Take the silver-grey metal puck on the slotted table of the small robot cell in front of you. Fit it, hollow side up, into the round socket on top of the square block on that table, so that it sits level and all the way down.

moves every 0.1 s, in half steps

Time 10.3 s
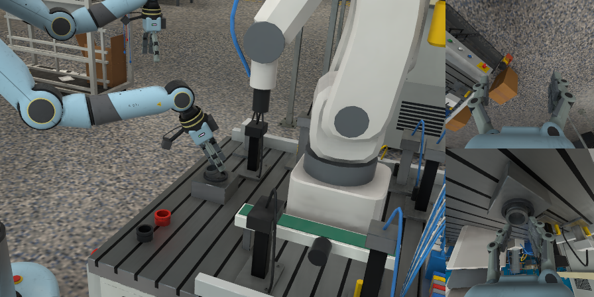C524 R507644535548587513476499597034e404595504 L444604664500600500463500593104e374573636

R500498500500500500504
R496504494498500502500
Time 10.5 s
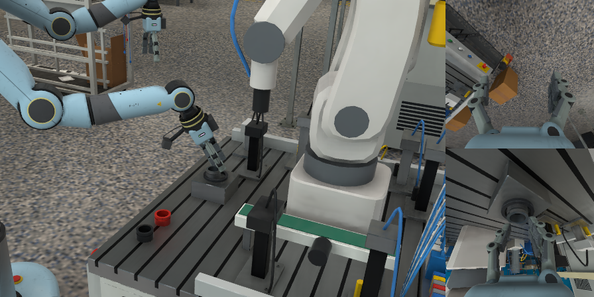C524 R507644535548587513476499597038e404595505 L444604664500600500463500593104e374573636

R489510491496500504503
R489510491
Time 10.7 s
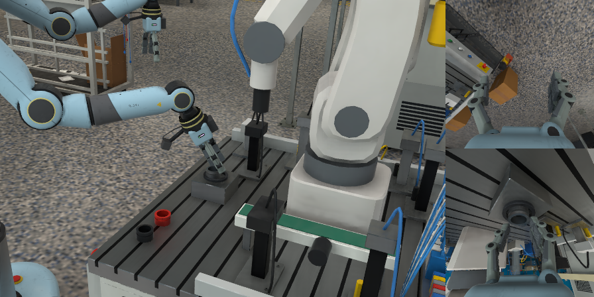C524 R506644535547587512476500597040e403595504 L444604664500600500463500593104e374573636

R494504495500500502503
R498500496
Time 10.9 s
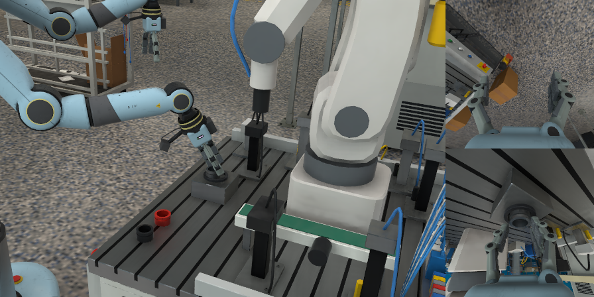C524 R505645534546588512476500597045e403596504 L444604664500600500463500593104e374573636

R500500498500500500504
R500500498
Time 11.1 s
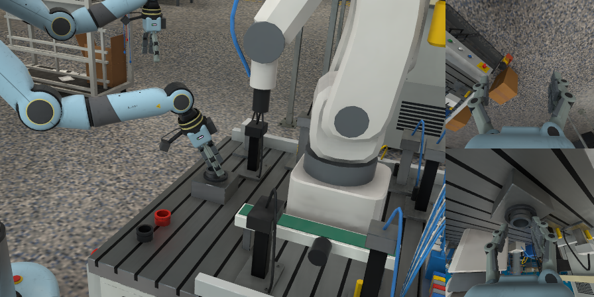C524 R505645534546588512476500597046e403596504 L444604664500600500463500593104e374573636

R500498498500500500505
R500498498
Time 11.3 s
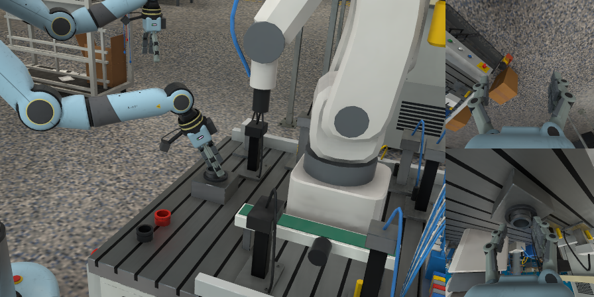C524 R505645533546588512476500597054e403596504 L444604664500600500463500593104e374573636

R500498500500500500506
R500500500
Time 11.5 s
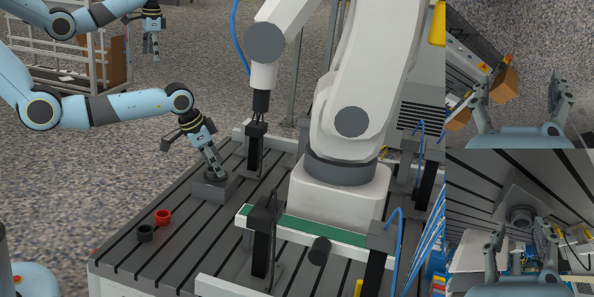C524 R505645533546588512476500597060e403596504 L444604664500600500463500593104e374573636

hold
hold
hold
